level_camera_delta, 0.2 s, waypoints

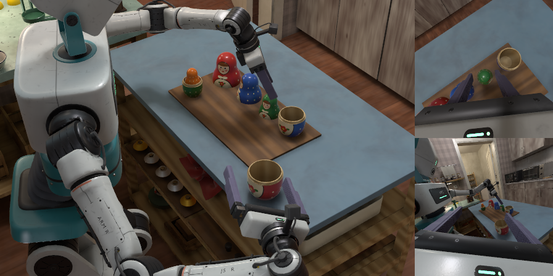R 80 934 950, -15 7 99, 91 39 11, 128. L 155 1107 1517, 39 92 4, 11 0 -99, 66. Camera 1214, -2 65 76, 100 3 0

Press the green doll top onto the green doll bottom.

R500500500 L501508500500500499500
